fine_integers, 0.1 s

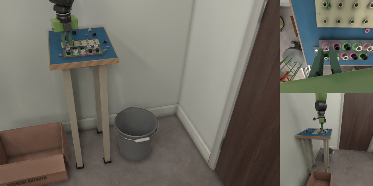R 821 -11 835, -1 0 -100, 87 -50 0, 17. Camera -46 -848 1401, 73 37 -58, 47 -88 4
82137,-1092,83452,-27179,-15717,79,1715

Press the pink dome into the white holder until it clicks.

82139,-1091,83252,-27174,-15719,85,0
